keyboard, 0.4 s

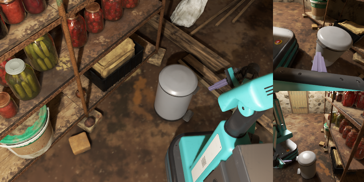R 517 1384 938, -76 64 -10, -12 0 99, 0. Camera 1760, 3 84 55, 100 -4 0

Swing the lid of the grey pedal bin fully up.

> f27
